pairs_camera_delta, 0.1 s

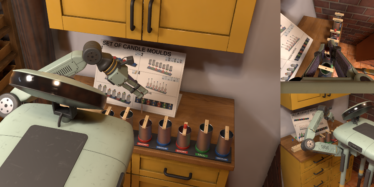R 3 -12 1289, 71 55 44, 3 60 -80, 13. Camera 1017, 3 -80 -60

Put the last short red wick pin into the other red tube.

position x=+15 y=+19 z=+0 rotation rx=-0.8 ry=-0.4 rz=+0.2 grip=-6
